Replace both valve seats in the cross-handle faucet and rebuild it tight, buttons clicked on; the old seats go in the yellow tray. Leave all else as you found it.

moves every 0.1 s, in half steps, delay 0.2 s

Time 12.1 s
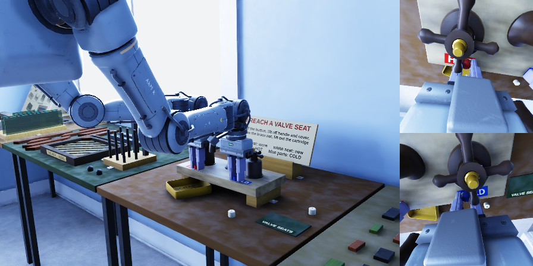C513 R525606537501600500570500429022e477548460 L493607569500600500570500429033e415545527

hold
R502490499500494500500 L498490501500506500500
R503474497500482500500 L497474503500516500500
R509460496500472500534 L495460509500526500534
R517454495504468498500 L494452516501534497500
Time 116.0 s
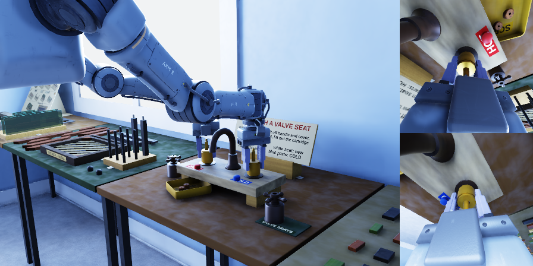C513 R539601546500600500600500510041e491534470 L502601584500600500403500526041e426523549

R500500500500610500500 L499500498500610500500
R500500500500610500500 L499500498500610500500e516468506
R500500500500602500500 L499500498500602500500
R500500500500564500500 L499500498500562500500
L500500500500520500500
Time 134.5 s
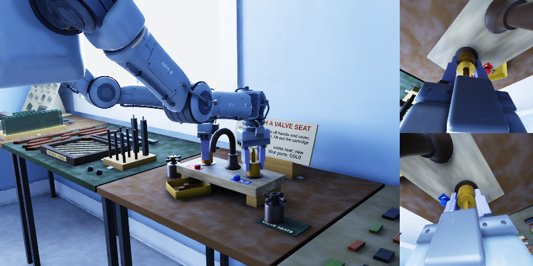C513 R539602546500600500596500526041e491533470 L502601583500600500465500406041e424533540

R500500500500532500500 L502500499500564500500
R500500500500540500500 L502500499500546500500
R500500500500536500500 L501500497500534500500
R500500500500530500500 L501500497500528500500
R499500498500526500500 L500500500500526500500
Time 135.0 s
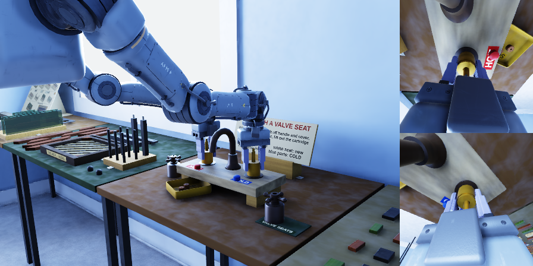C513 R539602546500600500600500509041e490534471 L502602584500600500417500444041e424531542

R499500498500520500500 L500500500500518500500
R499500498
L500500500500506500500
hold
R499500498500504500512 L500500500500504500512
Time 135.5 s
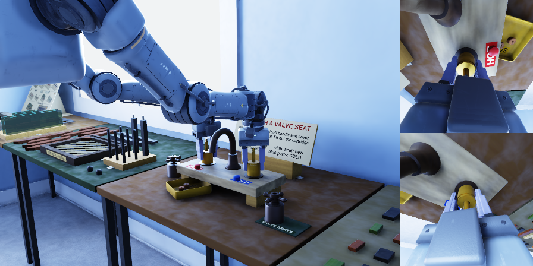C513 R539602546500600500600500493042e490534471 L502602583500600500410500457042e424530543

hold
hold
hold
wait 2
R500500500500502500500
R502488499 L498492501500496500500
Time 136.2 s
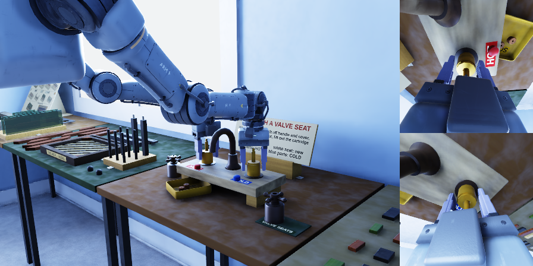C513 R539602546500600500600500492054e489534471 L502601583500600500409500458054e424530543

R501472497500500500514 L498478501500484500511
R503466492500498500500 L495470504500474500500
R502472484 L490466507500470500503
R504480474500498500500 L479474511500466500500
R506488463 L470486517500466500500
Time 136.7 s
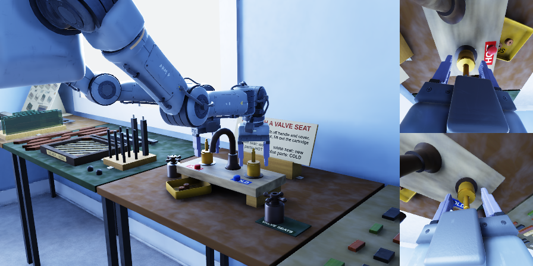C513 R539596545500600500600500492068e489537469 L501596584500600500416500446068e422533542

R509498450503498497500 L463496520500466500500
R513506443507498495500 L462502523500466500500
R511514434507496495500 L459510522500466500500
R513514434505496496500 L460514523501466502500
R513516434503498497500 L461514525501466502500
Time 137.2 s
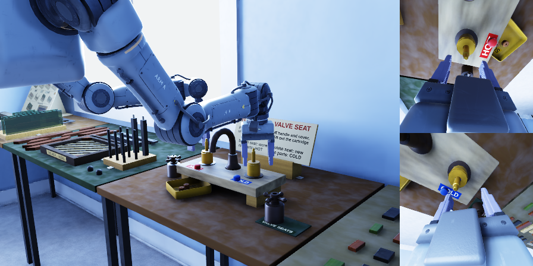C513 R542595532503600504600498494068e485547457 L492594589501600500438500422068e416540540

R513516434503498497500 L462514523500466500500
R511514434501498497500 L460516523500466500500
R511514439497498499500 L460518523500466500500
R510512448494498502500 L464516524500466500500
R508510453493498505500 L466516521500468500500
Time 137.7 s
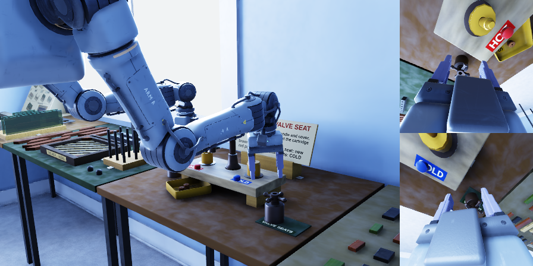C513 R545599514506600506600494496068e479555445 L481598595500600500467500406068e410544540

R506508458495498504500 L467512520500472500500
R504508464495498504500 L469512515500476500500
R504506472495498504500 L477510512500480500500
R504504479497500503500 L483506511500484500500
R502504484497500503500 L489504509500490500500
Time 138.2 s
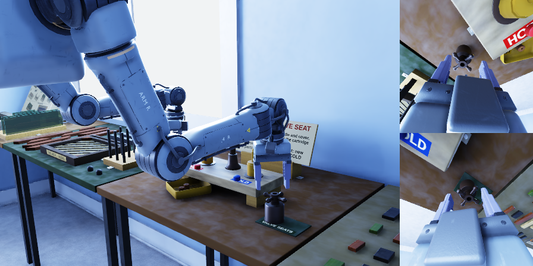C513 R547601502502600502600498498068e479556441 L472602601500600500493500400068e405547540

R501504491 L491504504500494500500
R500502496 L496502502
hold
hold
hold
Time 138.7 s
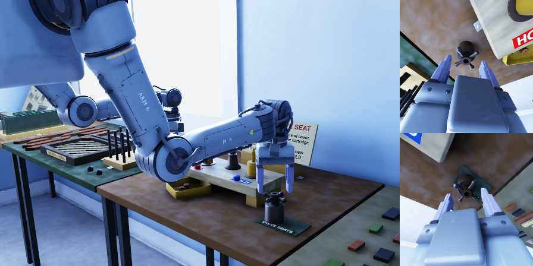C513 R547602499500600500600500499068e478556441 L470603602500600500501500400068e404547540

hold
R500530500 L500530500
R503560501 L500560500
R500568500500502500500 L497570499501502502500
R501560502 L500562500
R500548500 L500546500500502500500
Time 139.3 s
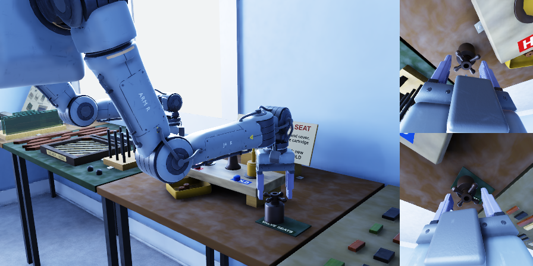C513 R547609499500600500600500499068e479556440 L470609602500600500501500400068e404547541

R500532500 L500532500
R500518500 L500518500
hold
hold
R500498500500500500475 L500500500500500500475
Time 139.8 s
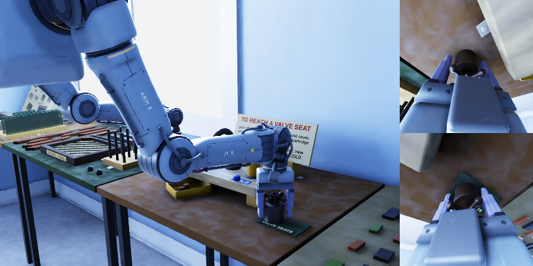C513 R547620499500600500600500498068e480556439 L470621602500600500499500400068e405545543

hold
R500500500
hold
hold
hold
hold
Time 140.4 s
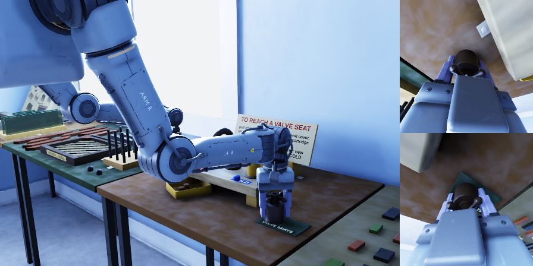C513 R547620499500600500600500498054e480556439 L470621602500600500499500400054e405545543

hold
R500476504 L501476497
R498450512 L505450496
R496428532503500497500 L517426493
R495416550506500493500 L529412488501500497500
R494412563511500489500 L540406481504500494500
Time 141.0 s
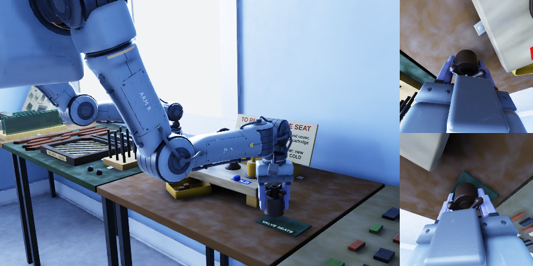C513 R546611502501600501600499498054e479556441 L471612601500600500499500400054e405547541

R495416570516498487500 L545410479508500492500
R490422574511498491500 L554414475510500487500
R487426577506500498500 L560418472509500485500
R489426581503500501500 L557422471505500491500
R488430579 L555426470
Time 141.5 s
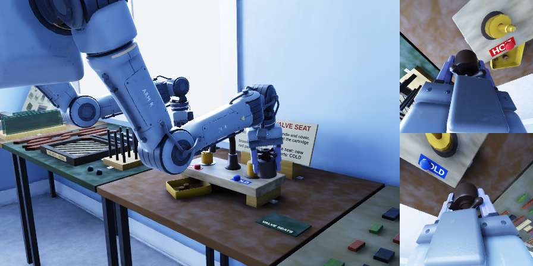C513 R544589521509599510600491498054e481553449 L484588595509599507500507400054e408547536

R487438573497500503500 L550442470495500504500
R485450567492498508500 L548460469491500510500
R489470561489498509500 L545480472492500512500
R488494553489500509500 L539500475491500510500
R491520534491500508500 L525526483492500508500
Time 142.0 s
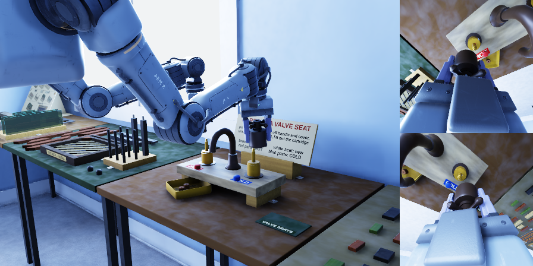C513 R541574539505600507600495499054e486543462 L497574587506600504499504400054e418540537

R493542520493500505500 L515544489496500506500
R497556508 L507558495
R499562503 L502560499
R500558500 L498554501
R502546499 L500544500
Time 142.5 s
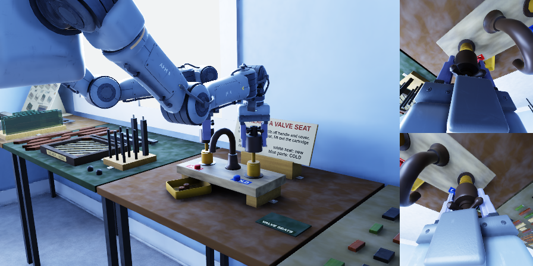C513 R539586546500600500600500499054e489534471 L502586583499600500499500400054e424533538

R503536501 L501538502
R503532501 L501532502
R500520500 L500518500
hold
hold
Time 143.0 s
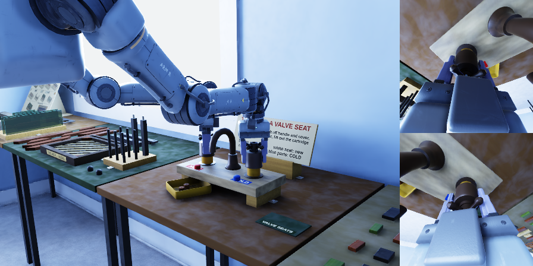C513 R539596546500600500600500499054e490534470 L502596584500600500499500400054e424533539

R500516500 L500514500
R500528500 L500526500
R500536500 L497538499
R499538498 L497542499
R497536497 L497540497
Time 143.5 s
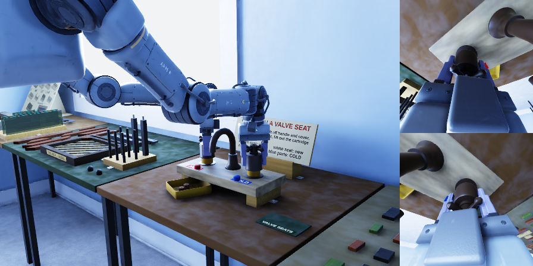C513 R539598546500600500600500499054e490534471 L502598584500600500499500400054e424533539

R496532495 L493534494
L493528494
R496516495
hold
hold
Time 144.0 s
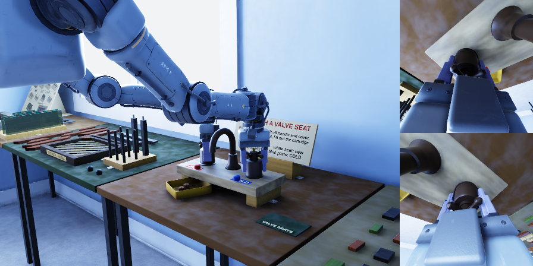C513 R539603546500600500600500499054e490534471 L502603583500600500499500400054e424533539

R497506497 L497508497
R500502500500498500514 L499502498498500501514
R500500500 L500500500
R500500500500500500500
hold
hold
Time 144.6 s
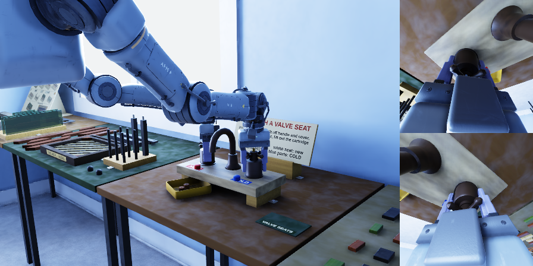C513 R539603546500600500600500499060e490533471 L502603583500600499499499400054e425532539

hold
R500496500 L500496500
R500470500 L500472500
R499442498 L500446500
R499428498 L500432500
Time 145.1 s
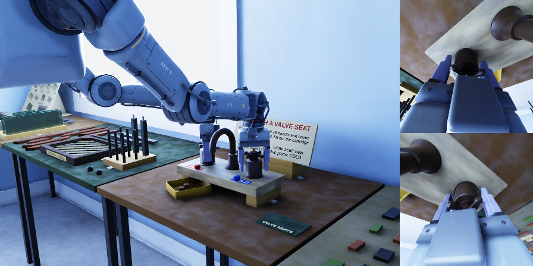C513 R539600546500600500600500499068e490534471 L502600583500600499499499400068e424533539

R499426498500502500466 L497432499502498499466
R496434495502506499500 L491442495503492497500
R493450488506510498500 L485458491502486495500
R487472479510518493500 L479478485503478492500
R485490474512526493500 L476492484504472490500
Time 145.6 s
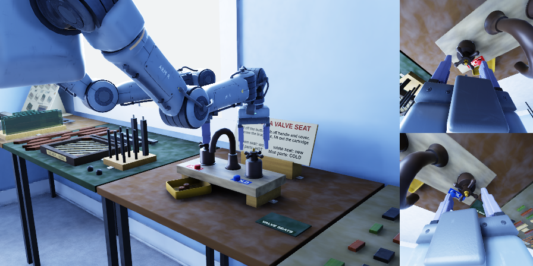C513 R539583545501600502600499496062e489536470 L501584583502600501503501400068e422536537

R480508474513530495500 L474510480504470490500
R480522478510530498500 L479522481501470493500
R478532479503532503500 L481530482497470499500
R479538481496532506500 L483534481495468504500
R477540488492532508500 L487538479494468507500
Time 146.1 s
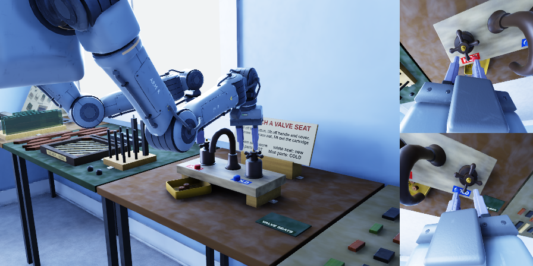C513 R533584538507599510595497468034e481548458 L494586578509599505533502405034e412547531

R476542490491532510500 L491536478494470507500
R477538497492530508500 L495534478493470505500
R478536500492528506500 L498534479493472505500
R482532503495526504500 L502530484496476506500
R487528505497522503500 L505524487499480503500
